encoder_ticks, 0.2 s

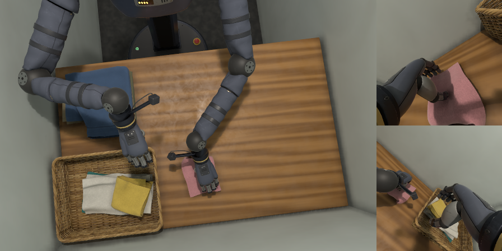R joints 68 35 -62 111 38 -82 54, 591 -91 262, 20 4 -98, 96 18 20, 65, tips 15 7 124, 21 87 125, 4 87 125, -13 88 121, -28 90 109. L joints 55 11 -65 58 5 -56 68, 737 94 38, 26 5 -96, -95 -17 -27, 58, tips 15 -11 124, 21 -84 125, 4 -84 125, -13 -85 122, -28 -87 109. Torso joints 722. Base. Camera 617 47 1169, -9 1 -100, 13 99 0
2827,2446,1343,3313,2476,1112,2668,65,15,7,124,21,87,125,4,87,125,-13,88,121,-28,90,109,2670,2175,1307,2708,2100,1407,2824,58,15,-11,124,21,-84,125,4,-84,125,-13,-85,122,-28,-87,109,722,0,0,2048

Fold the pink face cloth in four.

2827,2445,1343,3313,2476,1112,2668,65,15,7,124,21,87,125,4,88,125,-13,88,121,-28,90,109,2649,2197,1308,2774,2095,1369,2831,61,14,-9,125,21,-85,125,4,-83,125,-13,-85,122,-27,-87,109,722,0,0,2048
